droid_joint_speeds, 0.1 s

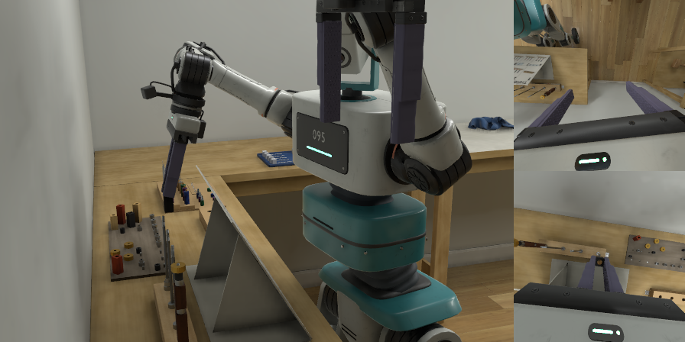R joints 124 37 -99 113 104 -89 -95, 432 -140 266, 26 -5 -96, -19 -98 0, 18. L joints 150 5 112 45 29 115 128, 383 485 508, 0 0 -100, 0 100 0, 128. Torso joints 386. Base. Camera 770 1033 635, -41 -87 -27, -90 43 -2

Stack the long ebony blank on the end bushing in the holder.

[-0.09, -0.01, -0.04, -0.13, -0.09, 0.03, -0.12, 1.00, 0.00, 0.00, 0.00, -0.01, 0.00, 0.00, 0.00, 0.00, 0.000, 0.000, 0.000, 0.00]
